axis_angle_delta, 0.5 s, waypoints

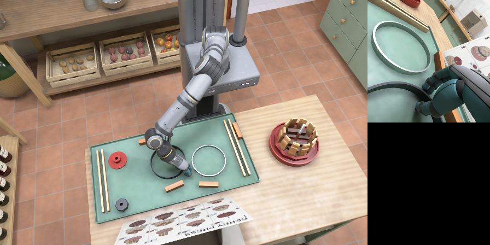R 494 -261 18, 0 0 -100, 74 68 0, 25, tips 12 21 105, 20 58 106, 5 58 105. Base. Camera 942 -305 1128, -51 8 -85, 24 97 -5

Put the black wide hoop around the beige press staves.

position: 0.0 0.0 0.0; rotation: 0.49 0.36 -0.79 0.1; gripper: 1.1; thumb: 0.0 0.8 0.0; index: 0.0 -0.7 0.0; middle: 0.0 -0.6 0.0
base: 0.0 0.1 0.0
